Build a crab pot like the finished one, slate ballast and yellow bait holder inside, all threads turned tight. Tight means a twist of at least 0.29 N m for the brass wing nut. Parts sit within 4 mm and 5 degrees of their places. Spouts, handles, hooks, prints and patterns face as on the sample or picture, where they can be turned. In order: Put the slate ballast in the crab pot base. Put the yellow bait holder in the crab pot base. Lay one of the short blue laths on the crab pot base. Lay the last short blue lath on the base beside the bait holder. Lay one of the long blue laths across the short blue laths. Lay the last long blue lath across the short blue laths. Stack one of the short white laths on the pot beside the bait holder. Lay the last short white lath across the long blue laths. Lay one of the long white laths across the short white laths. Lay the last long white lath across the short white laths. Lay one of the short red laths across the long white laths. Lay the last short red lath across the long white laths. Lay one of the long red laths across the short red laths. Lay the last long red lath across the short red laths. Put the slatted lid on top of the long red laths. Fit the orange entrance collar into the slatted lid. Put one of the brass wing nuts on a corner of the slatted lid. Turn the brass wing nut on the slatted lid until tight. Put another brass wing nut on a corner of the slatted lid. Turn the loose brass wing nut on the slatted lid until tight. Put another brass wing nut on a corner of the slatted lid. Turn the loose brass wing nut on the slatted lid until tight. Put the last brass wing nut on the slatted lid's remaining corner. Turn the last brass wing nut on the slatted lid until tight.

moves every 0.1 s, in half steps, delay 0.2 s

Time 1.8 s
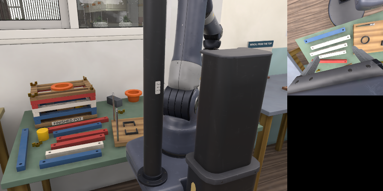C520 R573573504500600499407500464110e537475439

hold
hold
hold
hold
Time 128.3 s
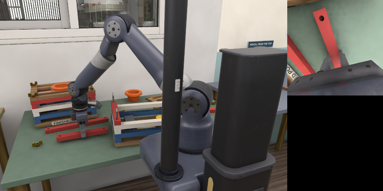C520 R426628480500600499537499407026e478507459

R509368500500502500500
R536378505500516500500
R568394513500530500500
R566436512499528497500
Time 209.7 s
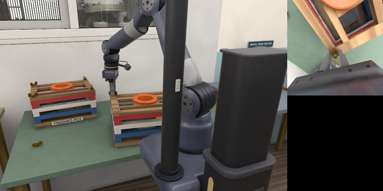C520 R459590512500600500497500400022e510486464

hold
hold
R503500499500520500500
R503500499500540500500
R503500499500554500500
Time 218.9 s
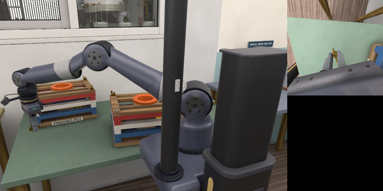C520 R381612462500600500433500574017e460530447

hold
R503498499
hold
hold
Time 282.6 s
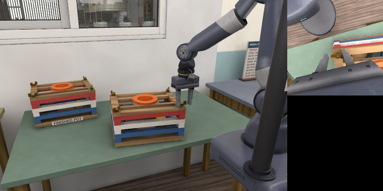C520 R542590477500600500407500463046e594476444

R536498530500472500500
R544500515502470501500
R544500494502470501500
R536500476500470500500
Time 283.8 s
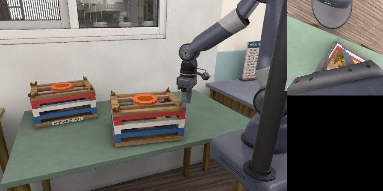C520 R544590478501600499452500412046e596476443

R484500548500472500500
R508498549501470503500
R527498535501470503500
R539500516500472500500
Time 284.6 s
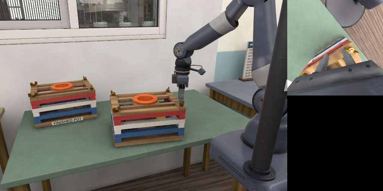C520 R542590490500600499494499400046e591478449

R485500451500470500500
R464498461500472500500
R451498474500472500500
R446500487500472500500
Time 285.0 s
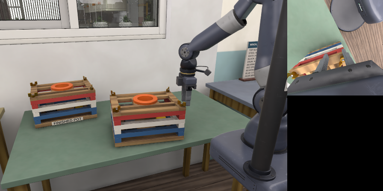C520 R545590484500600500514499401046e595476445

R448500509500470500500
R458500528500470500500
R478500541499472502500
R499500545499472502500
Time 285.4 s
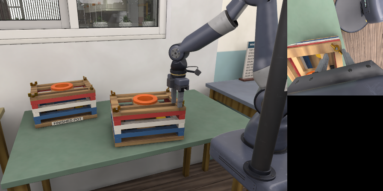C520 R534590479501600500538500408046e588478447

R520498540499470502500
R529498527500472500500
R523498517502484501500
R511500506
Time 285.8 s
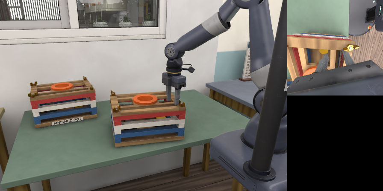C520 R532590488501600499557499418046e586479451

R503500499500500500500
hold
R505500498500498500500
R520500492500488500500
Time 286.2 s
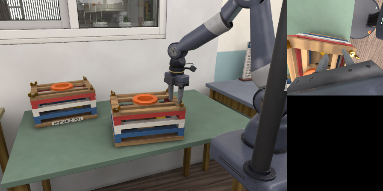C520 R534590490500600500563500422046e587479451

R536498483500476500500
R536498467500470500500
R523500453500470500500
R500500448500470500500
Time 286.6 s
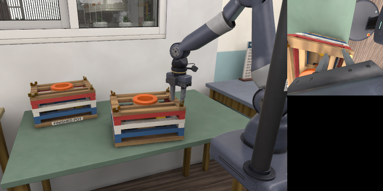C520 R538590488500600499570499429046e589478450

R478498452500472500500
R464500461498472499500
R464500474500472500500
R500500500500482500500
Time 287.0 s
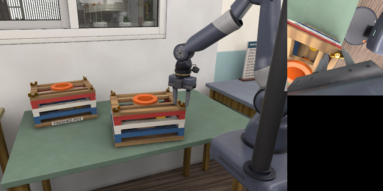C520 R539590480500600500583500444046e592477445

R538498518
R541498517
hold
hold
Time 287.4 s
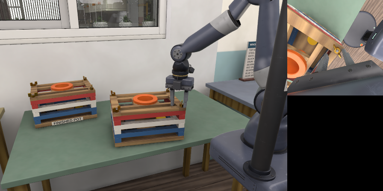C520 R538590477501600500591499458046e592477445

hold
R502498501500500500468
hold
hold
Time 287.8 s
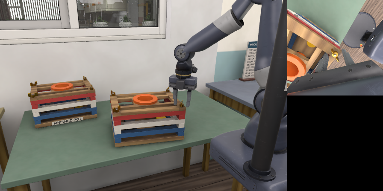C520 R540590478501600500591499458046e593476444

hold
hold
hold
hold
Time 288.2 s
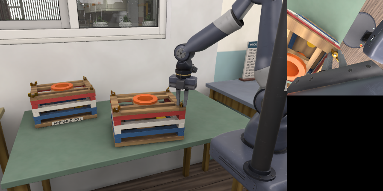C520 R540590478501600500591499458017e593476444

R502500501499500502496
hold
hold
R502500501502520501500
R502500501502542501500
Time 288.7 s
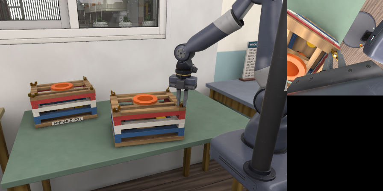C520 R540590478500600499591499458016e593476444

R502500501500566500500
R502500501500588500500
R502500501500596500500
R502500501500598500500
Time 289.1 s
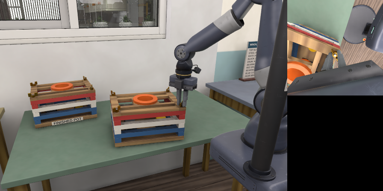C520 R540590478500600500574499433016e593476444

R502500501500598500500
R502500501500598500500
R502500501500600500500
R502500501500594500500
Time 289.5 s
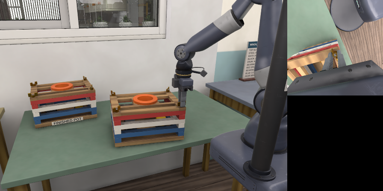C520 R540590478500600500521500402016e593476444

R502500501500578500500
R500500500500558500500
R502500501500548500500
R502500501500548500500
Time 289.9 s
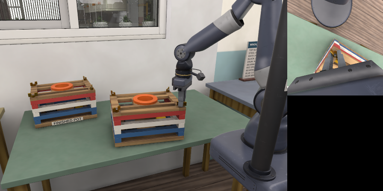C520 R540590478501600499453500412016e593476444

R502500501500548500500
R502500501502546501500
R503500499502536501500
R503500499499524502500
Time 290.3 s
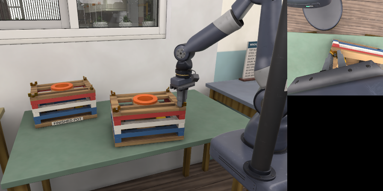C520 R540590478501600499421500438017e593476445

R503500499499518502500
R503500499500518500500
R501500498500518500500
R500500500500518500500
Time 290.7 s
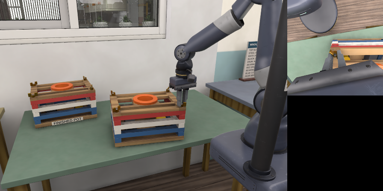C520 R540590478500600500411500454016e593476444

R502500501500518500500
R502500501500520500500
R502500501500520500500
R501500498500518500500
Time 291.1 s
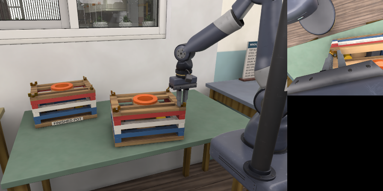C520 R540590478500600500407500463016e593476444

R501500498499518502500
R501500498499520502500
R500500500500518500500
R500500500500516500500
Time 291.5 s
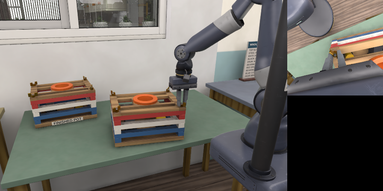C520 R540590478500600500403500475017e593476444

R500500500499514502500
R500500500499514502500
R500500500500516500500
R500500500500516500500
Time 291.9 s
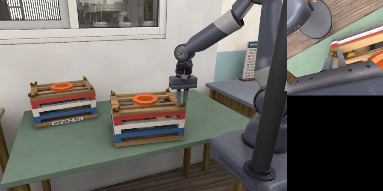C520 R540590478500600500401500484017e593476444

hold
hold
R502500501500500500500
hold
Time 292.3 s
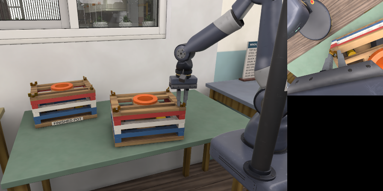C520 R540590478500600500400500491017e593476444

hold
hold
hold
R500500500500500500517
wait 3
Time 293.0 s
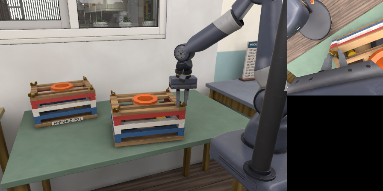C520 R540590478501600500400501490027e593476444

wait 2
R503484499
R503468499500500500506
R507444495
R516426491500500500519
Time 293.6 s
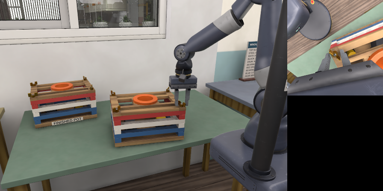C520 R540589478501600500400501490034e594476444

R527416483
R537416477500500500524
R542420472
R542430472500500500515
